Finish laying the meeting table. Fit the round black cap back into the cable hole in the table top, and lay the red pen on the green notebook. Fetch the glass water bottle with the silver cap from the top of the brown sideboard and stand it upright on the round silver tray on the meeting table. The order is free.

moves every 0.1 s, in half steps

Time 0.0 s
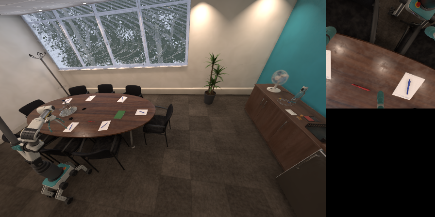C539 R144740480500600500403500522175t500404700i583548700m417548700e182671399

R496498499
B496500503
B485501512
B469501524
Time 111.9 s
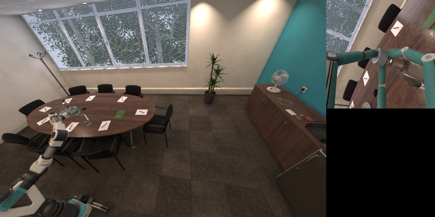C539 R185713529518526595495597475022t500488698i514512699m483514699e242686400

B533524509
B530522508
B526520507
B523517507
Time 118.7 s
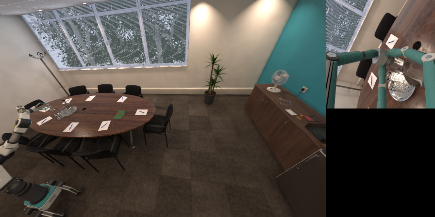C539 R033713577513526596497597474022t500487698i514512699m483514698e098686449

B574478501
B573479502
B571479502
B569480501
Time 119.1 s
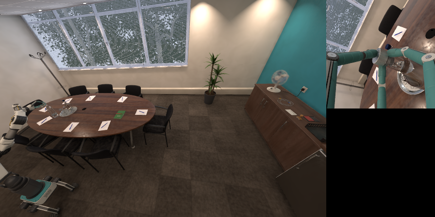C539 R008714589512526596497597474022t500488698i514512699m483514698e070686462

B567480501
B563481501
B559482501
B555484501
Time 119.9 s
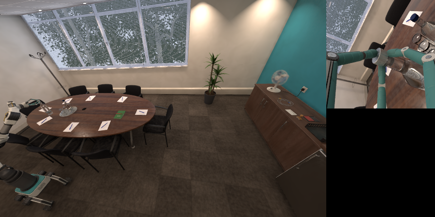C539 R000713610512526596497597474022t500488698i514512699m482513698e026686483

B529491501
B524493500
B517495500
B511497500
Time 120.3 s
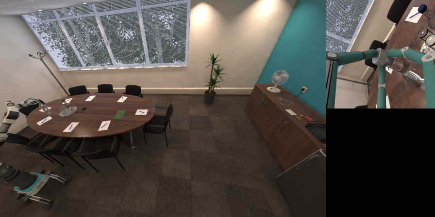C539 R000714614512526596497597474022t500488698i514512699m482513698e017686487

hold
hold
hold
hold
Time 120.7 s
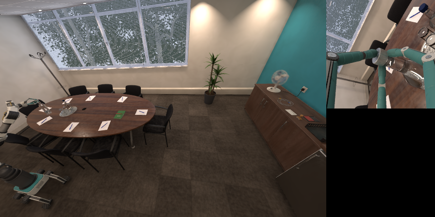C539 R000713614512526596497597475022t500488698i514512699m483514698e016686488

hold
hold
hold
hold
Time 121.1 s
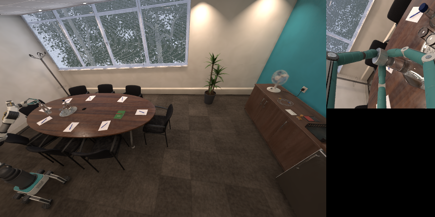C539 R000713614512526596497597474022t500488698i514512699m483514698e015686488

hold
hold
hold
hold
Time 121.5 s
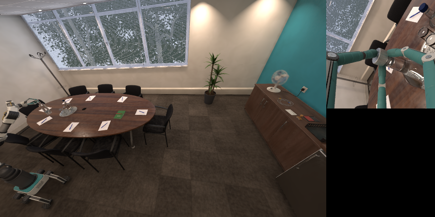C539 R000713614512526596497597474022t500488698i514512699m483514698e015686488

hold
hold
hold
hold
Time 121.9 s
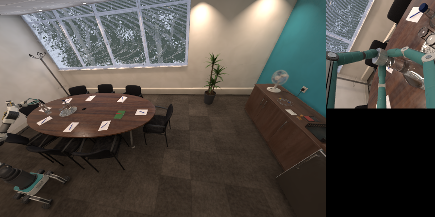C539 R000713614512526596497597474022t500488698i514512699m483514698e015686488

hold
hold
hold
R502494501e498516518
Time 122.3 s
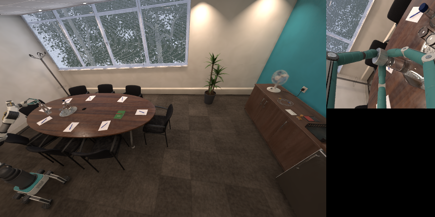C539 R000713614512526596497597474022t500488698i514512699m483514698e015686488

R501500509t501524491i449469465m550474470e499530529
R502510526e500548544
R502518543
R503530566501498503500
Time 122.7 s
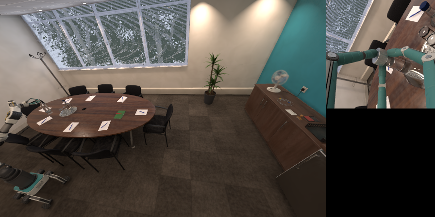C539 R000715618512526596497597474022t500487698i514512699m483514698e016690492

R501540585
R501548597503498503500
R501552604503498503500e452546566
R500552606e447544564
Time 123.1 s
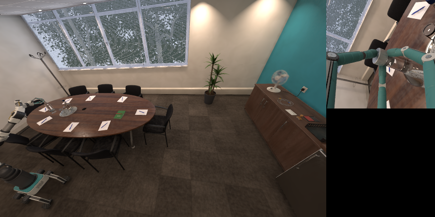C539 R000724635510526596495597475022t500488698i514512699m483514698e012697500

R503552604503496503500e445548564
R507550604
R511550603
R520548602
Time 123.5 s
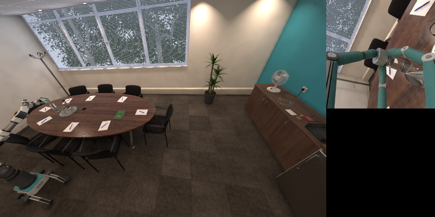C539 R000733651508525596495597475022t500488698i515511699m483514698e005703509

R527544600t501524491i448471465m548472470
R533540589502500501500
R534536575
R528532554
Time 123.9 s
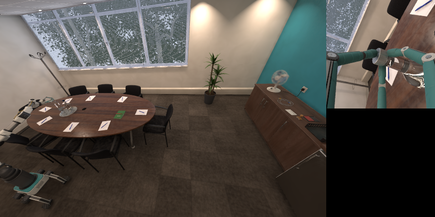C539 R000741666508525596494597475022t500488698i514512699m483514698e000712516

R522528535
R517528518
R513528506
R509524499
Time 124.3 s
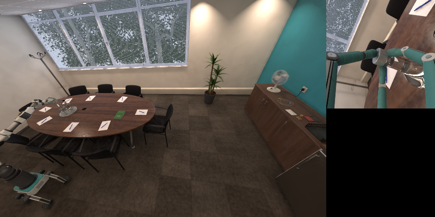C539 R000747671508525597495597476022t500488698i514512699m483514698e000716518

R506520494
R505512491
R503506491
R503498492
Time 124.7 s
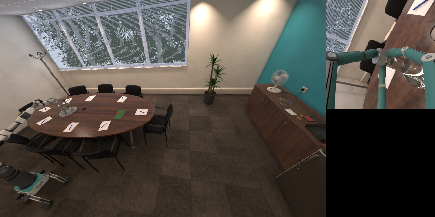C539 R000751671508525597495597476022t500488698i514512699m483514698e000717519

R503494492
hold
hold
hold
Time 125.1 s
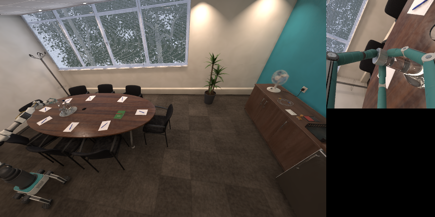C539 R000751671508525597494597476022t500488698i514512699m483514698e000717519

hold
R501494490
R501498490
R503502491
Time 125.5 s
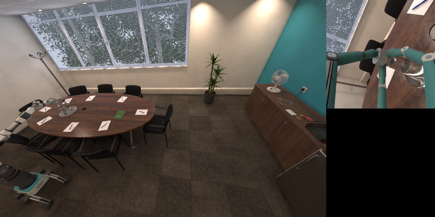C539 R000752671508525597494597476022t500488698i514512699m483514698e000717519

R503504491
R503504492
R501504492
R501504492
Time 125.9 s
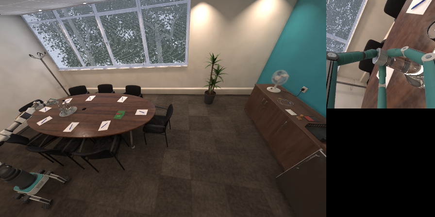C539 R000754670508525597494597476022t500487698i514512699m483514698e000717519

R501502492
R501504492
R500506494
R502492494
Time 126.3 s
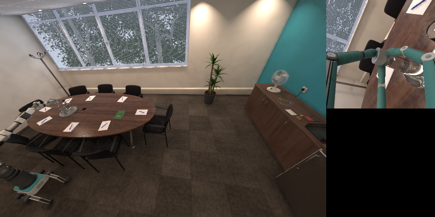C539 R000754670508524597494597476022t500486698i514510699m483512698e000718519

hold
R501490496t501526490i448473466m548474471
hold
hold
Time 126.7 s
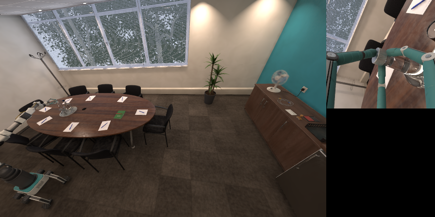C539 R000754670508524597495597476022t500486698i514510699m483513698e000718519

hold
hold
hold
hold
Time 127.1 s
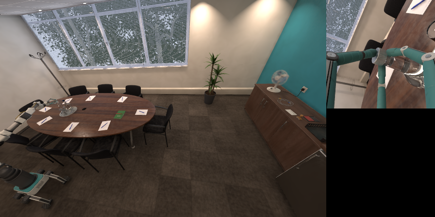C539 R000754670508524597495597476022t500486698i514510699m483513698e000718519

hold
Rt501525491i450475469m546474473
R502496494t501512496i474487488m524487490
Rt500499500i500500501m500500501
Ri501500500m499500500
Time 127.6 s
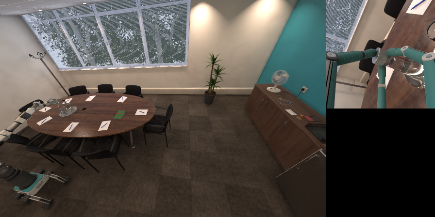C539 R000754670508524597495597476024t500486698i516511699m482514698e000718519

Rt500498500i501500500m499500500
Rt500498500i500500499m499500499
R499498496t500496500i501500499m498500499
Rt500488501i508503500m491503500
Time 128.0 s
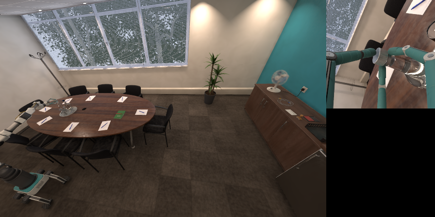C539 R000754670508524597494597476029t500483698i518513699m481515699e000718519

Rt500483501i515506500m485505501
Rt500482501i519509500m484506501
Rt500488500i515508499m491504501
Ri505503500m498501500
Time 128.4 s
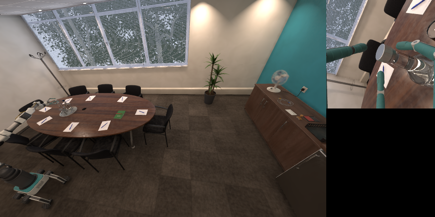C539 R000754670508524597494597476065t500464700i535520699m465520699e000718519

Ri497499500m502499500
R501494490
R501492479
R500486458
